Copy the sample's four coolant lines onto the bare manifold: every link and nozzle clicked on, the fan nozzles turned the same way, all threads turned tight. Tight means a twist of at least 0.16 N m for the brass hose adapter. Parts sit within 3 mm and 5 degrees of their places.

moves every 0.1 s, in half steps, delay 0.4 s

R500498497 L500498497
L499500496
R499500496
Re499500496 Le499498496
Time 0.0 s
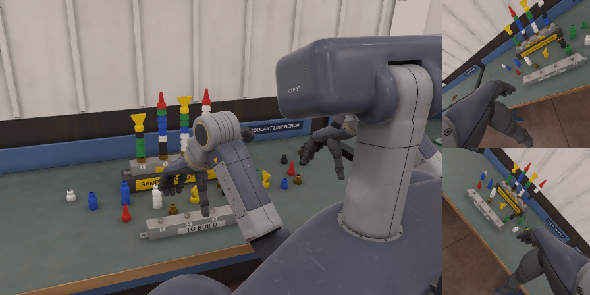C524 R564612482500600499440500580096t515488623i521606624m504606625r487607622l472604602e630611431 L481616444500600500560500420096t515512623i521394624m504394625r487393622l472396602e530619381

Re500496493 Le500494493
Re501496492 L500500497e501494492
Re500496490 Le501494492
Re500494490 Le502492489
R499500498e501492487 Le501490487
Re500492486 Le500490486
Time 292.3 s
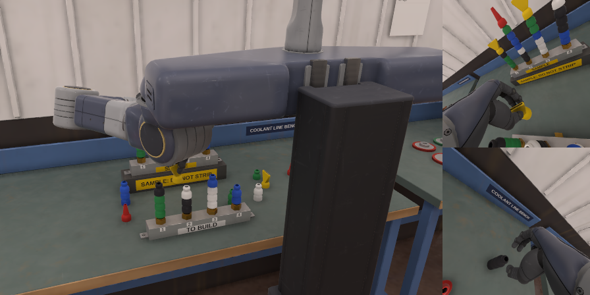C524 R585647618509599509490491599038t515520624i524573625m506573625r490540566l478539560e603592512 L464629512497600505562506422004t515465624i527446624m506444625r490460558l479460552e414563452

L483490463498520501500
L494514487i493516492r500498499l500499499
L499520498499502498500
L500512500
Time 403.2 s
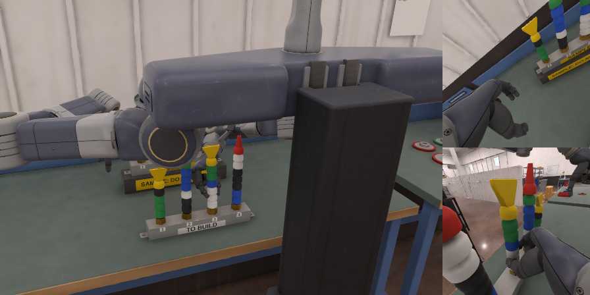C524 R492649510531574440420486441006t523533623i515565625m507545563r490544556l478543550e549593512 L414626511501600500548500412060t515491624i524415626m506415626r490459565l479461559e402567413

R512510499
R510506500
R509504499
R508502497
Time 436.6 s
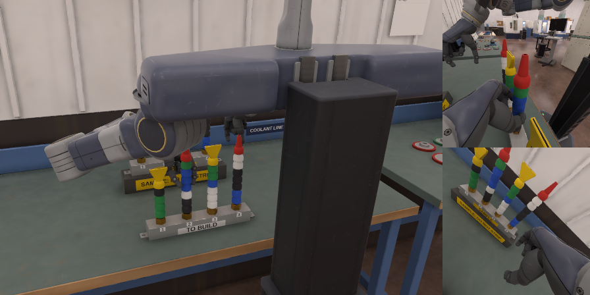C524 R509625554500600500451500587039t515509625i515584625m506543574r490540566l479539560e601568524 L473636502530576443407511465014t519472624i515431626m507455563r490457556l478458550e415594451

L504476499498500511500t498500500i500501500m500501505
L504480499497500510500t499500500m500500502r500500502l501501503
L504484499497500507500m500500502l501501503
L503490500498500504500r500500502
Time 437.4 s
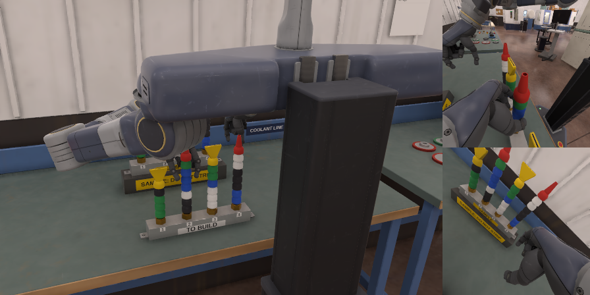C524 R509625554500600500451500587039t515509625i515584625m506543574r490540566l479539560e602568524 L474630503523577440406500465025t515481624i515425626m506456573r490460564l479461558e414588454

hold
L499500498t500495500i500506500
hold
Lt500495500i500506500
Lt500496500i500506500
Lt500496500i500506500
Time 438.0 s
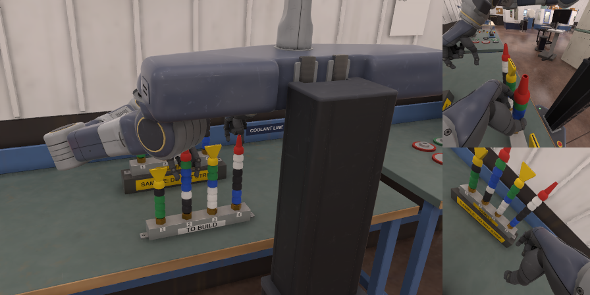C524 R509625554500600500451500587039t515509625i515584625m506543574r490540566l479539560e602568524 L474630503523577440406500465024t515480624i515426626m506456574r490460566l479461560e414588454

Lt499496500i500506500
Lt500495500i501506500
Lt500492498i501509497m500500499r500500499
L500500497t503477492i504524491m500500497r500500497l500500498
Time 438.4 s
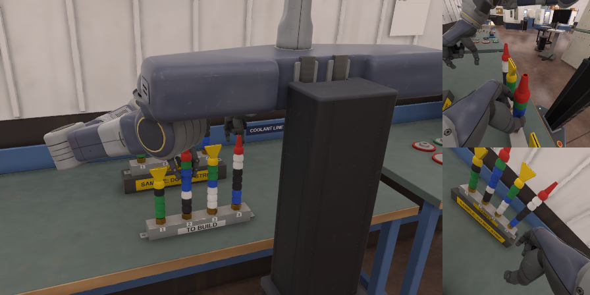C524 R509625554500600500451500587039t515509625i515584625m506543574r490540566l479539560e602568524 L474630503523577440406500465014t515475625i515434626m506456574r490460566l479461560e414588454

Lt505463483i507536481l501500497
Lt505460481i508538479m500500497r500500497
L500498497t504464484i507536481m500500497r500500497l501499497
Lt503472489i506530486m500500497
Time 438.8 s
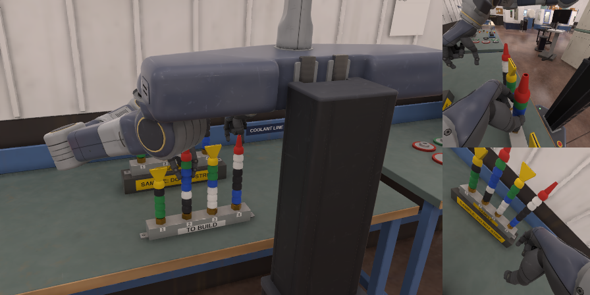C524 R509625554500600500451500587039t515509625i515584625m506543574r490540566l479539560e602568524 L474630503523577440406500465011t515473624i515437625m506456573r490460565l479461559e414588454

Lt502480494i504523492m500500497r499500497l500500498
Lt502483495i503520493m500500497r499500497l500500498
Lm500500497l500500498
Lm500500497r500499497l500499498
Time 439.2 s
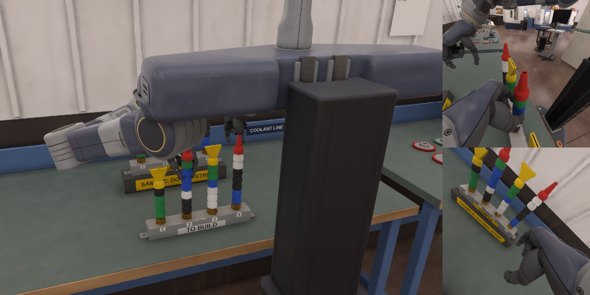C524 R509625554500600500451500587039t515509625i515584625m506543574r490540566l479539560e602568524 L474630503523577440406500465009t515470624i515437625m506456570r491460561l479460556e414588454

L500500497
L498502497m500500497l500499498
L498504497
L498508497m500499498r500499499l500499499
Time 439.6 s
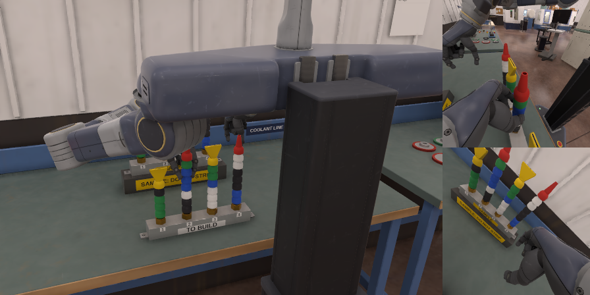C524 R509625554500600500451500587039t515509625i515584625m506543574r490540566l479539560e602568524 L474630503523577440406500465010t515471624i515437626m506456566r490459558l479460553e414588454

L498512497500500503500t503477493i504524491l500499499
L498514497t503473490i505527488r500499499e501496504
Lt503469488i506531486r500499499
L495514496t503466485i507534483
Lt504462482i507537480
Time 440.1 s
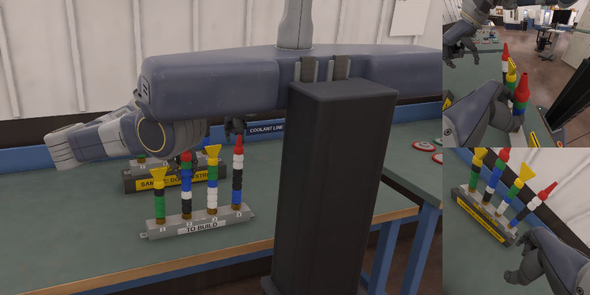C524 R510625554500600500451500587039t515509625i515584625m506543574r490540566l479539560e602568524 L474630503523576440406501465010t515471624i515437625m507455563r490459557l478459551e414589454

L497512495t504461482i507538479
hold
L497516495
L497520495
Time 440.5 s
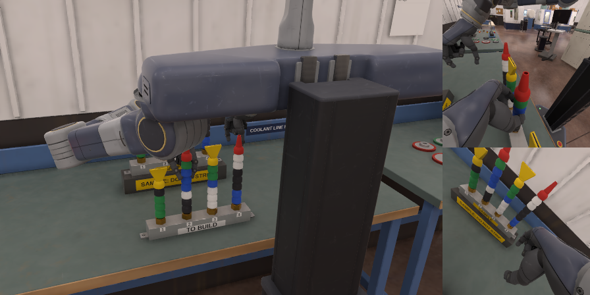C524 R510625554500600500451500587039t515509625i515584625m506543574r490540566l479539560e601569524 L474631503523576440406501465009t516471624i516437625m507455563r490458556l478458551e414588454

L494522495
L494524495
L494526495
L494526495
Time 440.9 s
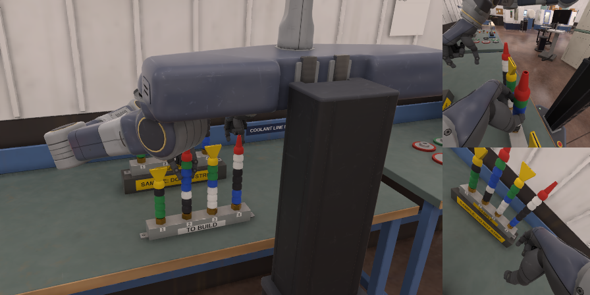C524 R510625554500600500451500587039t515509625i515584625m506543574r490540566l479539560e601569524 L474631503523576440406501465009t517470624i516437625m507455563r490458556l478458551e414588454

hold
hold
L495516493
L498508494
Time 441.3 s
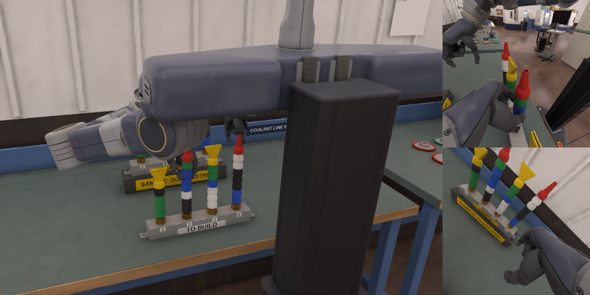C524 R510625554500600500451500587039t515509625i515584625m506543574r490540566l479539560e601569524 L474631503524576440406501465009t518470624i517437625m507455563r490458556l478458551e414588454

L498504494
L498500494
L499500496
hold
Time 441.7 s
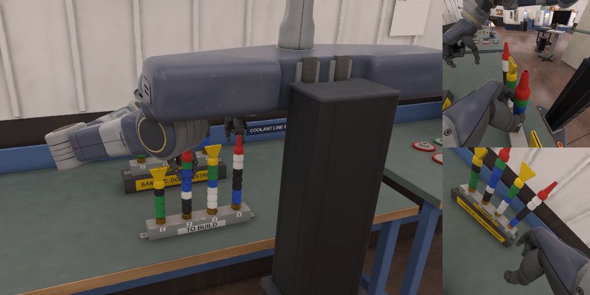C524 R510625554500600500451500587039t515509625i515584625m506543574r490540566l479539560e601569524 L474631503523576440406501465009t517470624i516437625m507455563r490458556l478458551e414589454

hold
hold
L499500498
L499498498
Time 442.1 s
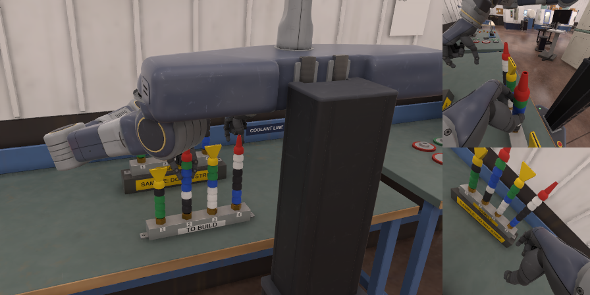C524 R509625554500600500451500587039t515509625i515584625m506543574r490540566l479539560e601569524 L474631503523577440406500465009t516470624i516437625m507455563r490458556l478458551e414588454

L500496497
hold
L499494498
Lt506462481
L500496497
hold
Lt506470488i506531486
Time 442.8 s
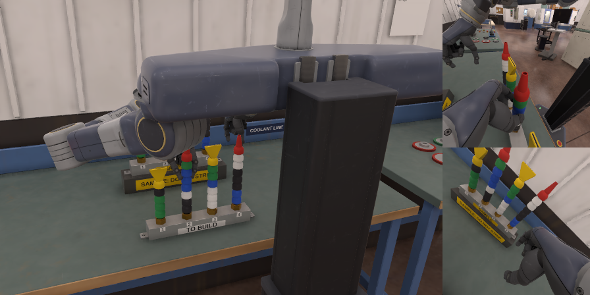C524 R509625554500600500451500587039t515509625i515584625m506543574r490540566l479539560e601568524 L474630503522577440406500465009t515470624i516437625m507455563r490458556l478458551e414588454

R502500499 L499500498t502489497i502511497
R504500499 L499502498t500501500i500499500
Lt500502500i500498500
R502498499 Lt500503500i500497500
L500502503t500503500i500496500
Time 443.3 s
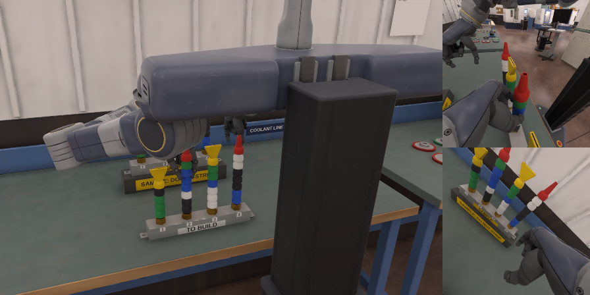C524 R509625554500600500451500587039t515509625i515584625m506543574r490540566l479539560e602568524 L474630503523576440406500465010t514470624i515436625m507455563r490458556l478458551e414588454

L497502510t500511500i500489500m500501505r500500503l500502504
L492496523t501509500i500489499m500501506r500501504l500501503
L489490532t501506500i500494500m500500506r500502507l501502506e513484532
L487484536m500500506r500501504e515478536
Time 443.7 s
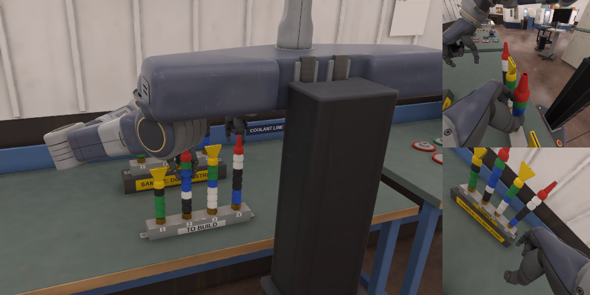C524 R510625555500600500451500587039t515509625i515584625m506543574r490540566l479539560e602568524 L474631503522577440406500465015t514474624i516433626m507455563r490458556l478458551e414588454

L487480536i500502500m500500505r500500504l500500503e518480536
L492498523m500501504r500500502l500500502e516492526
L499524506r500500502l500500502e512508514
L502548499r500500502e513520508
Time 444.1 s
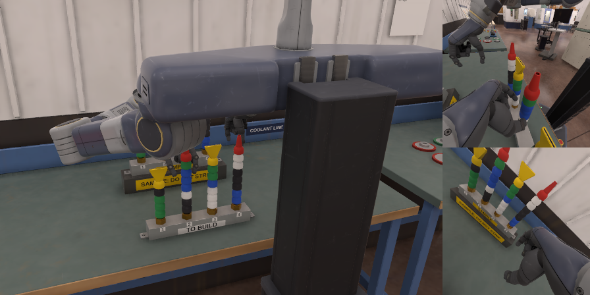C524 R510625555500600500451500587039t515509625i515584625m506543574r490540566l479539560e602568524 L471629510522576439406499465027t515482624i515423625m507456570r490459562l479461556e416585460

L502564499m500500501r500500502e517526507
L502570499e522530511
L502568499r500501501e524528510
L502554499e520520511
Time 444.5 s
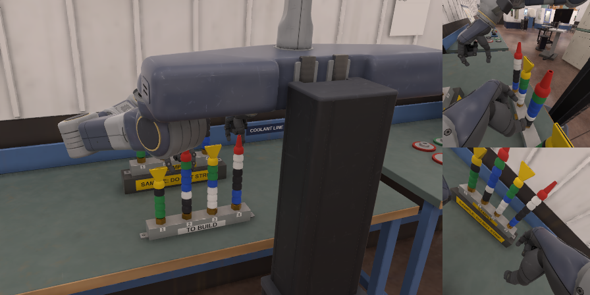C524 R510625555500600500451500587039t515509625i515584625m506543574r490540566l479539560e602569524 L470634513522577440406499465026t515482624i516425625m507457574r490459565l478461559e419586463

L502538496
L508528480
L512524462
L514516458
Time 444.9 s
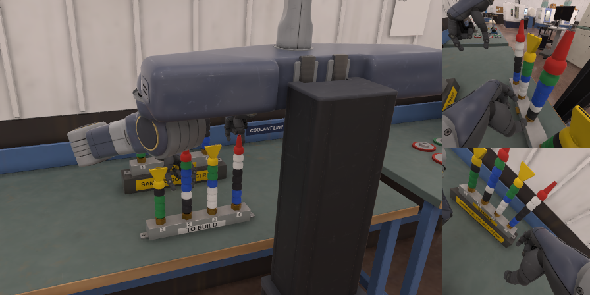C524 R510625555500600500451500587039t515509625i515584625m506543574r490540566l479539560e602568524 L470648514522576439406499465026t515482624i516425625m507457574r490460566l478461559e423592464

L515508462
L512504472
R502500499 L507500483
L502500489e495496496
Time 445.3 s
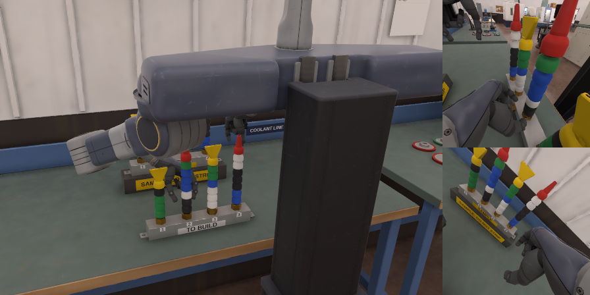C524 R510625555500600500451500587039t515509625i515584625m506543574r490540566l479539560e602569524 L473653508522577440406499465026t515482624i516425625m507457574r490460566l478461559e421596459

L503500493
hold
L500498497
hold
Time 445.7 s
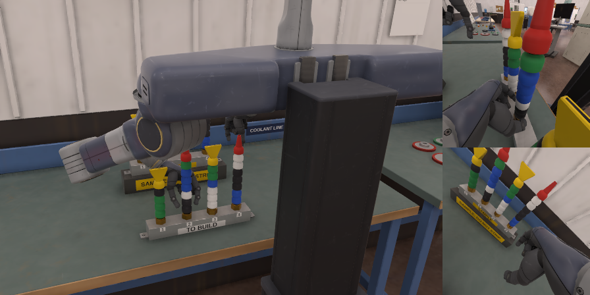C524 R510625555500600500451500587039t515509625i515584625m506543574r490540566l479539560e602569524 L474654503522577440406499465026t515482624i516425625m507457574r490460566l478461559e419597456

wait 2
L499498496502500499500t500496500i500504500
L501498494500500497500
L501498494t500496500
Lt500496500i500503500
Li500503500
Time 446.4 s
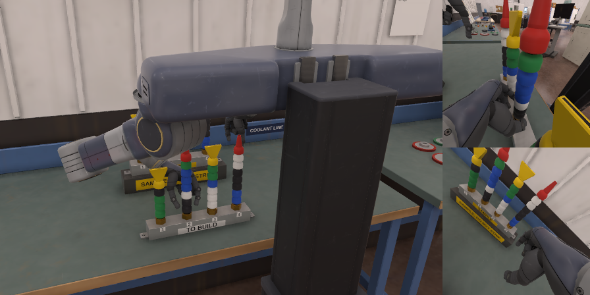C524 R510625555500600500451500587039t515509625i515584625m506543574r490540566l479539560e602569524 L474654503522577440406500465026t515482624i516425625m507457574r490460566l478461559e419597455

Lt499497500i499503500
Lt499497500i499503500
Lt500497500i500504500
Lt500496500i500504500
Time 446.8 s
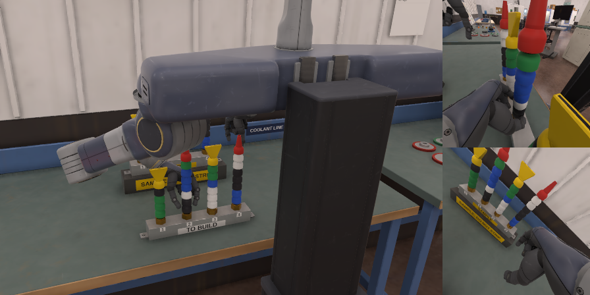C524 R510625555500600500451500587039t515509625i515584625m506543574r490540566l479539560e602569524 L474654503523576440406501465019t515477624i516430625m507457574r490460566l478461559e419598455

Lt500501500i500504500
Lt501495499i501505499
Lt501484496i502515496m500500497r500500497l501500498
Lt502480494i503517494
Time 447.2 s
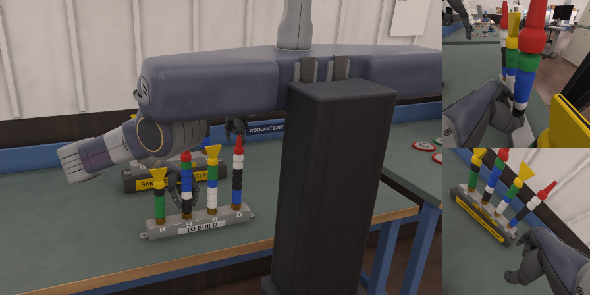C524 R510625555500600500451500587039t515509625i515584625m506543574r490540566l479539560e602569524 L474654503523576440406501465014t515474624i515434625m507457574r490460566l478461559e419598455

Lm500500497l501500497
Lt502480494i503518494m500500497r500500497
Lt502480494i503519494m500500497l500500498
Lm500500497r500500497l500500498
Li503519493m500500497r500500497l500499498
